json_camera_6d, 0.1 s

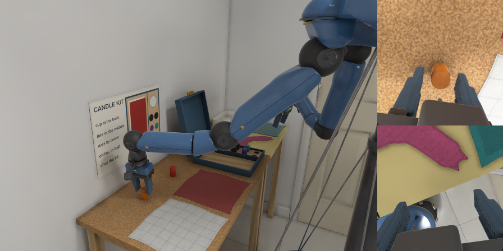R 533 -15 1551, -19 86 48, 67 -24 71, 94. L -178 250 1040, 7 88 47, 91 13 -39, 47. Base. Camera 626, 0 -94 -33
{"right": {"position": [0.533, -0.015, 1.551], "rotation": [-0.721, -0.454, 0.524, 0.666, -0.244, 0.705], "gripper": 0.094}, "left": {"position": [-0.178, 0.250, 1.040], "rotation": [0.406, -0.459, 0.791, 0.911, 0.134, -0.390], "gripper": 0.047}, "base": [0.000, 0.000, 0.000]}

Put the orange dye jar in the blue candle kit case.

{"right": {"position": [0.533, -0.015, 1.551], "rotation": [-0.721, -0.454, 0.524, 0.666, -0.244, 0.705], "gripper": 0.094}, "left": {"position": [-0.177, 0.254, 1.042], "rotation": [0.407, -0.456, 0.792, 0.911, 0.140, -0.387], "gripper": 0.020}, "base": [0.000, 0.000, 0.000]}
